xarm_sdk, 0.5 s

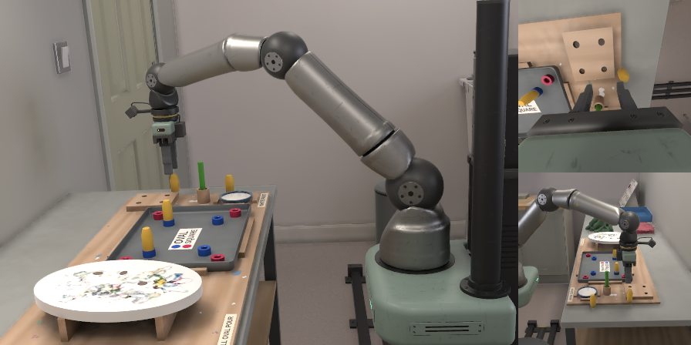R 606 -256 921, 0 0 -100, -1 -100 0, 44. Base. Camera 226 1272 1317, 10 -96 -26, -99 -8 -7
arm.set_servo_cartesian([606.4, -256.5, 920.9, -179.8, 0.0, -0.5])
arm.set_gripper_position(343)
base.move(0.0, 0.0, 0.0)

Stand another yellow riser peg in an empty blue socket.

arm.set_servo_cartesian([610.5, -299.0, 918.6, -180.0, -0.1, -0.5])
